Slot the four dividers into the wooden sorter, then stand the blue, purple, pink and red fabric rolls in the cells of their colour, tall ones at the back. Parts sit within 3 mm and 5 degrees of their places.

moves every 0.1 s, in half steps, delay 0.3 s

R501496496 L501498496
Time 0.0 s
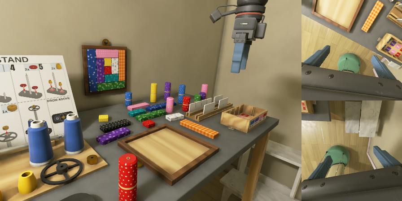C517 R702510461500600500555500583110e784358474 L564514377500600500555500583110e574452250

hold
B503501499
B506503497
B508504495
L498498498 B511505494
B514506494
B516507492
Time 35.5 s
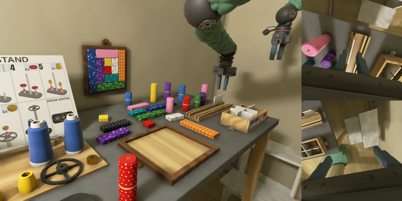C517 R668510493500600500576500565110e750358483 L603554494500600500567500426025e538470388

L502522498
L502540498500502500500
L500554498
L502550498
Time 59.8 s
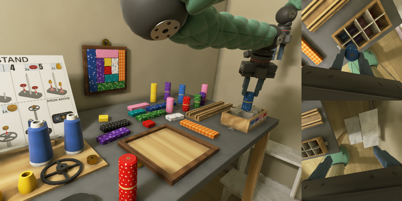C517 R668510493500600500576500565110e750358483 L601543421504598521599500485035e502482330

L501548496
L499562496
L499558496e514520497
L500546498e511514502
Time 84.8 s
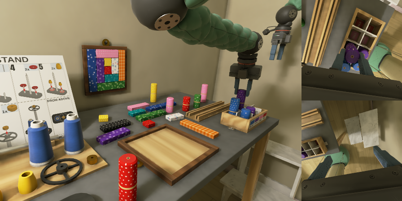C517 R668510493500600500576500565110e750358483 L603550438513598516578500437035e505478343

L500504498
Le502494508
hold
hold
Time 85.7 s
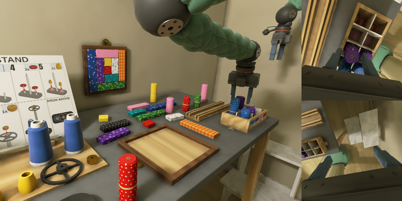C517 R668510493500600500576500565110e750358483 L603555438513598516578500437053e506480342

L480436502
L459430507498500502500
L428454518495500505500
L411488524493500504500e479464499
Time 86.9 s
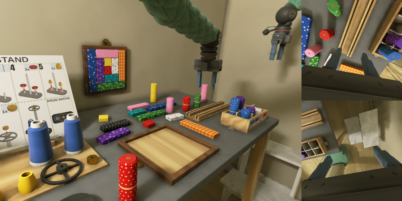C517 R668510493500600500576500565110e750358483 L560544451506600507578499437053e496462339

L401512526495500505500
L407518525495500505500
L436526515495500505500
L462526506
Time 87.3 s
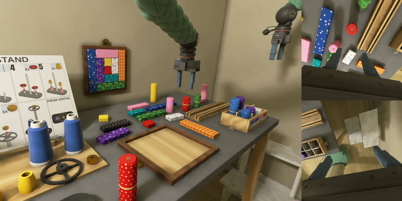C517 R668510493500600500576500565110e750358483 L537547458502600503578500437053e495459340

L484516502
hold
hold
hold
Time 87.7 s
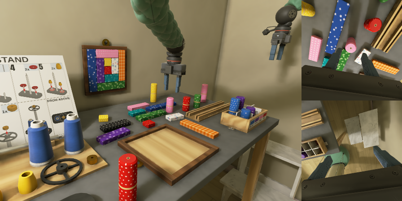C517 R668510493500600500576500565110e750358483 L527552460500600500578500437053e496460342

hold
L500512498
L500526498
L502538498
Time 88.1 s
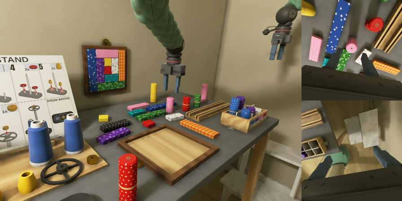C517 R668510493500600500576500565110e750358483 L528552460500600500578500437053e496460342

L502540498e519522520
L501536496e517516521
L500524498e516516517
L500510498
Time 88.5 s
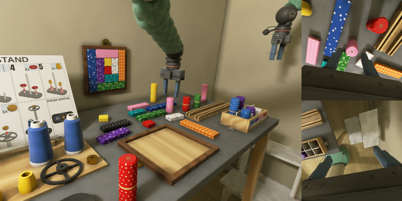C517 R668510493500600500576500565110e750358483 L528560460500600500578500437053e498464343

hold
hold
L501496496500500500473
hold
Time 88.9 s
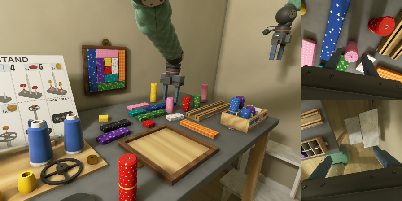C517 R668510493500600500576500565110e750358483 L528564461500600500578500437053e499465344

hold
L500498498
hold
hold
L500486498
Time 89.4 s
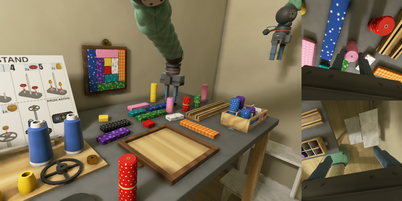C517 R668510493500600500576500565110e750358483 L528564460500600500578500437035e499465344

L500466498
L502436498
L503408495
L513396493e485456505
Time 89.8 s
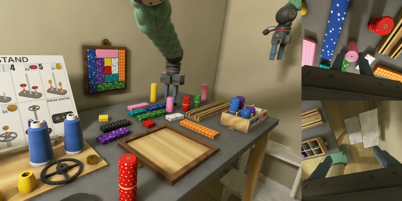C517 R668510493500600500576500565110e750358483 L528561461500600500578500437035e498464343

L528394489e485452507
L550404485
L573426479
L591444475
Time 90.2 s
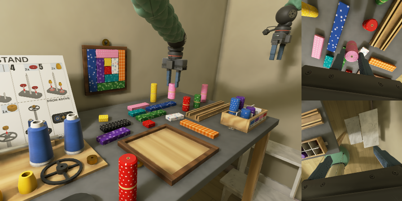C517 R668510493500600500576500565110e750358483 L532537459500600501578501437035e493454341

L601468473
L604484472e517510529
L610492469e520512534
L608494469
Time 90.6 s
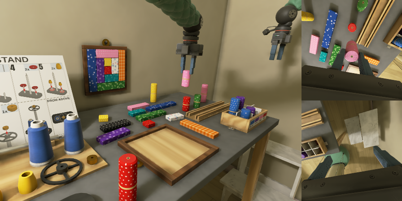C517 R668510493500600500576500565110e750358483 L549528455500600500578501437035e493451343

L608496469
L606494470
L606494472
L606496472e535520547
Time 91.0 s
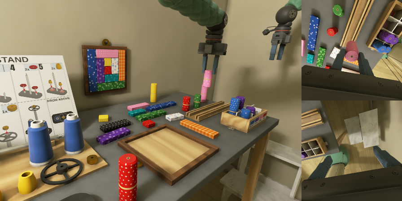C517 R668510493500600500576500565110e750358483 L573527449500600500578500437035e497454349

L608496469e538520551
L604498470e542526548
L604508470e548532549
L595530474e549538542
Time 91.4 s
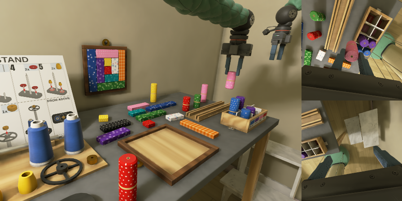C517 R668510493500600500576500565110e750358483 L597526443500600500578500437035e504458358

L573560479
L548568485
L521558491
L505538495
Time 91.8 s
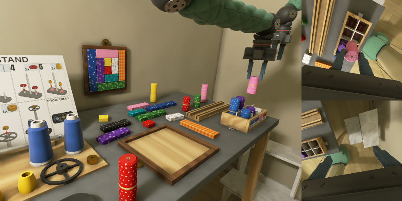C517 R668510493500600500576500565110e750358483 L617534438500600500578500437035e514467367

L499516496
L499502496
hold
hold
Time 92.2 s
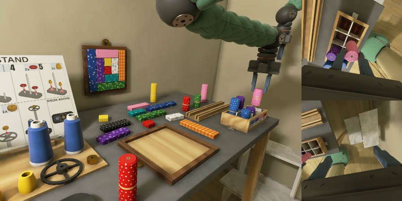C517 R668510493500600500576500565110e750358483 L620543437500600500578500437035e517473366

L500510498
L502526498
L501548496
L501560496e514526497
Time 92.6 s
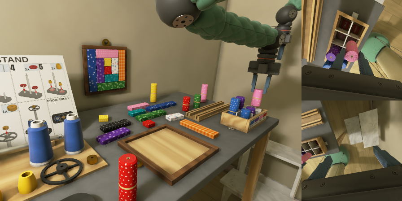C517 R668510493500600500576500565110e750358483 L620544437500600500578500437035e517473366

L499558496e514524499
L500546498
L500530498
L502516498500500500517
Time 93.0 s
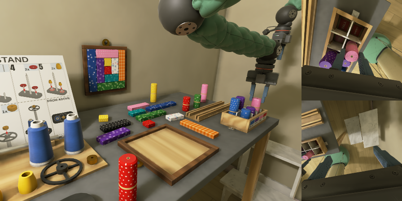C517 R668510493500600500576500565110e750358483 L620558437500600500578500437035e519478365

hold
hold
hold
hold
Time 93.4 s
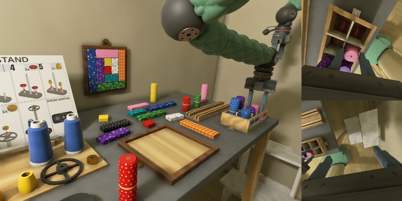C517 R668510493500600500576500565110e750358483 L620561437500600500578500437052e521481364

L499498496
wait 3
L498478500
L495458507
L486442530
L475438551
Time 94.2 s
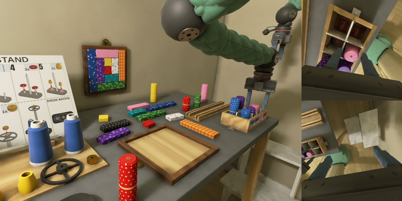C517 R668510493500600500576500565110e750358483 L620561437500600500578500437052e520480364

L463452572e503462532
L458472587e510468537
L455484592e519476539
L453488593e522482536
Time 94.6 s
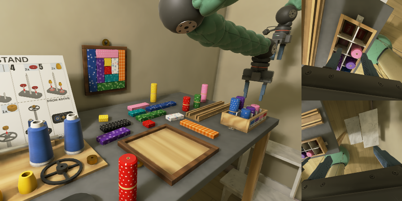C517 R668510493500600500576500565110e750358483 L616549446500600500578500437052e519473369

L455488590e527484537
L454490588e530486540
L455490590e536490543
L455490592e541488546
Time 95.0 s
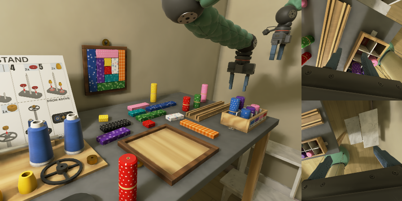C517 R668510494500600500576500565110e750358483 L606547467500600499578499437052e523468376

L455490592e546486547
L453490593e550486548
L455490590e559490552
L459490583e563492551
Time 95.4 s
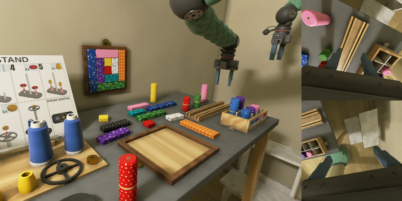C517 R668510493500600500576500565110e750358483 L596545487500600499578499437052e529464384

L466492567e560494546
L477492544e549496536
L488494519e534500523
Le523504513
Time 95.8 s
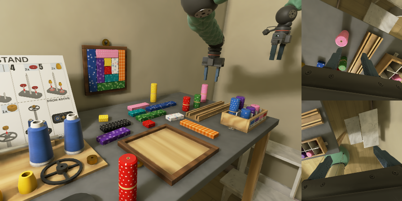C517 R668510493500600500576500565110e750358483 L587544507500600499578499437052e539461393

hold
hold
L502514498
L502530500
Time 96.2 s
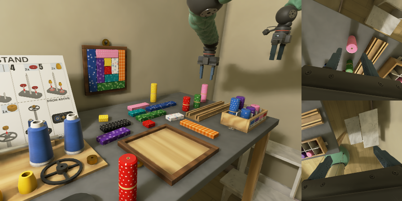C517 R668510493500600500576500565110e750357483 L584543512500600500578500437052e540460395

L502546498
L499552496
L499546496
L499528496
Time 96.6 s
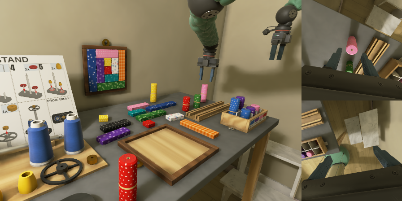C517 R668510493500600500576500565110e750358483 L585548512500600500578500437052e543464395

L501510496502500500500
hold
hold
L500496498500500500474
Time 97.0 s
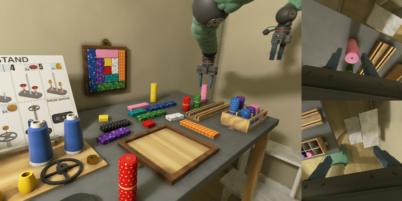C517 R668510493500600500576500565110e750358483 L585557512500600500578500437052e546468395

hold
hold
hold
L501492496e520496514
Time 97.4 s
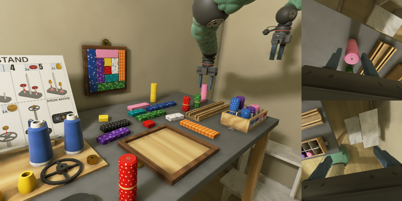C517 R668510493500600500576500565110e750358483 L585558512500600500578500437035e546468395

L501476494e511488512
L504454489e500484508
L512432471e479478497
L519418449
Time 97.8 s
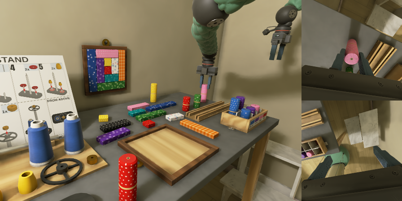C517 R668510493500600500576500565110e750358483 L585557512500600500578500437035e544466395

L528428426
L535448410
L539464401e460500466
L543476398e463502465
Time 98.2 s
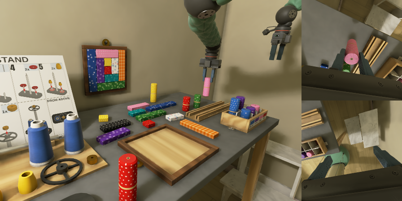C517 R668510493500600500576500565110e750358483 L588542504500600501578501437035e533461389

L543484398e470506468
L544488394
L542488396
L544490396
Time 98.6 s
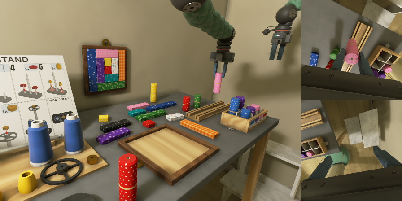C517 R668510493500600500576500565110e750358483 L597536483500600501578501437035e522460380

L542494394
L541500400e488516476
L532512425e495514485
L520518452
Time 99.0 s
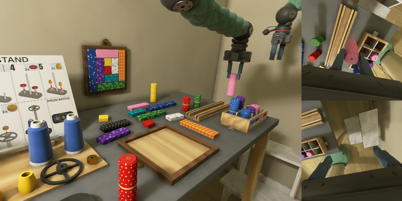C517 R668510493500600500576500565110e750358483 L606534461500600501578501437035e516463371

L509512475
L502504491
hold
hold
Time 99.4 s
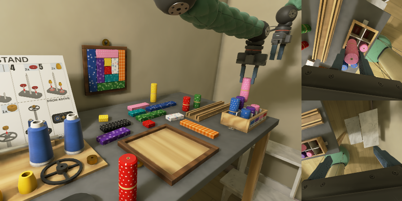C517 R668510493500600500576500565110e750358483 L612536447500600500578500437035e514466368

L500510498
L500526498
L500548498
L500562498
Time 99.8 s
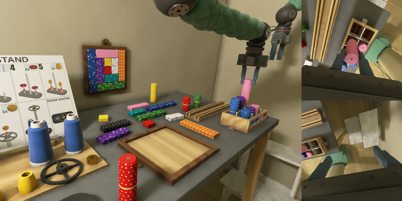C517 R668510493500600500576500565110e750358483 L612537447500600500578500437035e515467368

L500558498
L500544498
L499528496
L499518496500500500517
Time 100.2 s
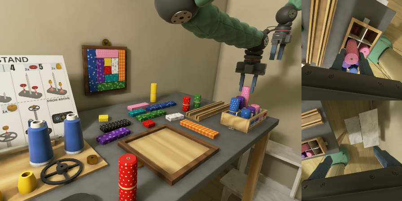C517 R668510493500600500576500565110e750358483 L612549447500600500578500437035e517473366

hold
hold
hold
hold
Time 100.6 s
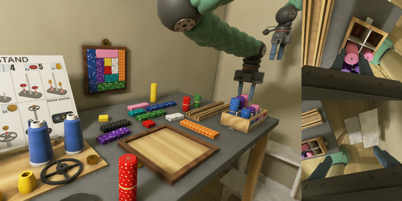C517 R668510493500600500576500565110e750358483 L611555447500600500578500437051e518475365

hold
hold
L499478496
L497454497e494476512
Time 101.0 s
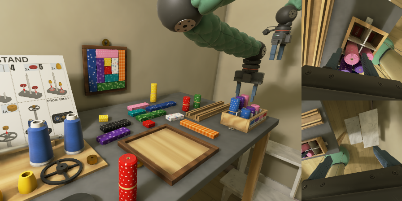C517 R668510493500600500576500565110e750358483 L611555447500600500578500437052e518475366

L488430501e486462511
L473420506e479458505
L442446517e474464492
L412482528
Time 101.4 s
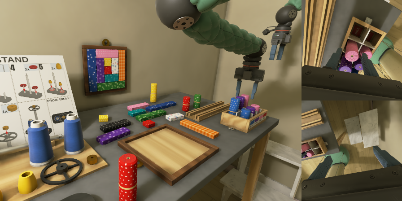C517 R668510493500600500576500565110e750358483 L611549447500600500578500437052e516470366

L400508531
L400514531
L400516531
L400518531e487490489
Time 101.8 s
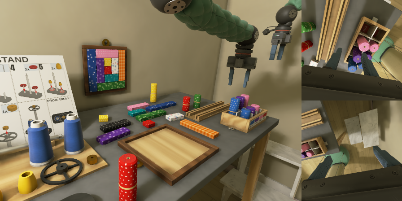C517 R668510493500600500576500565110e750358483 L596540452500600500578500437052e509464362

L398518531e490490490
L403516532e495496495
L404520530e500500498
L408522527e502504502
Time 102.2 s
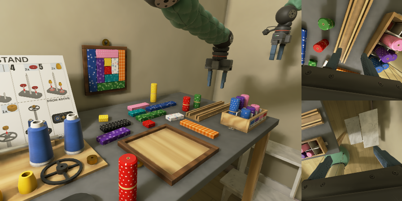C517 R668510493500600500576500565110e750358483 L574545460500600499578499437052e504462357

L429522520e508508508
L456520512e510510510
L480508504502500502500
L496500499
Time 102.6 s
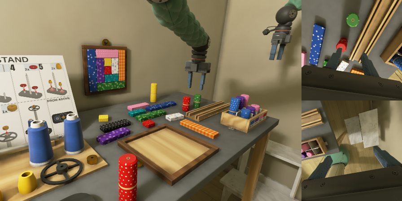C517 R668510493500600500576500565110e750358483 L553550467501600499578499437052e503461355

hold
hold
L500510498
L500526498
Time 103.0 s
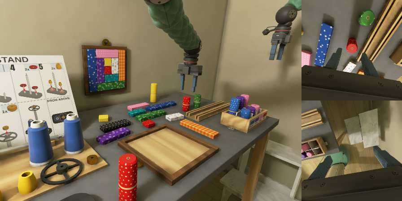C517 R668510493500600500576500565110e750358483 L550552468500600500578500437052e503462355

L502538498
L500542498
L499536496
L501524496
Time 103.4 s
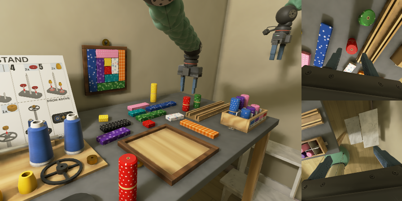C517 R668510493500600500576500565110e750358483 L550556468500600500578500437052e505465355

L502508498
hold
hold
L500496498500500500474
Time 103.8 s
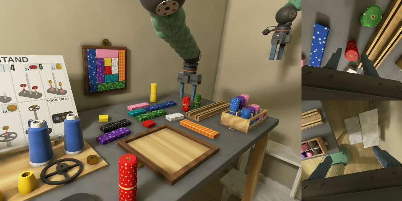C517 R668510493500600500576500565110e750358483 L550564468500600500578500437052e507468355

hold
hold
hold
hold
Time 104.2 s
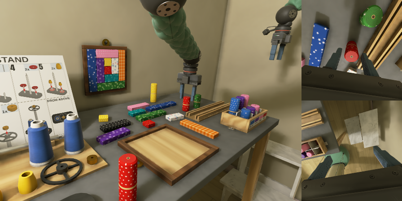C517 R668510493500600500576500565110e750358483 L550564468500600500578500437051e507468355

hold
L499486496
L499466496
L501438496e492472510
L503410497e486458509
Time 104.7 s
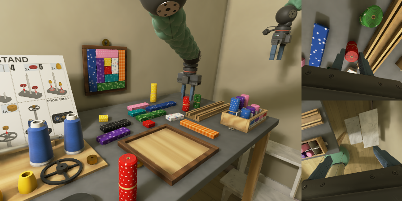C517 R668510493500600500576500565110e750358483 L550564468500600500578500437035e506467355

L511394493e486456509
L526394488e490460510
L549404483e495464515
L571424478
